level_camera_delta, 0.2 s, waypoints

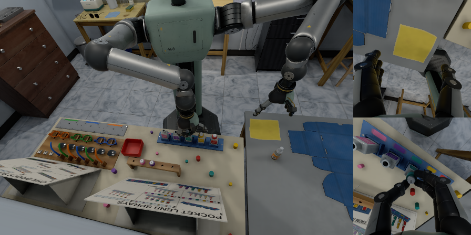R -24 697 428, 0 100 0, 91 0 42, 8, tips 0 -14 144, 23 13 146, 0 12 146, -23 79 145. L 366 667 500, 0 100 1, -100 0 -5, 126, tips 0 76 145, 23 -74 147, 0 -74 147, -23 -74 147. Base. Camera 1557, -9 79 60, 99 12 0

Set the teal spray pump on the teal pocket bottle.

R490500500500611500492t500506497i500494498m500497498r500500500 L500500500499500500500 B500500500
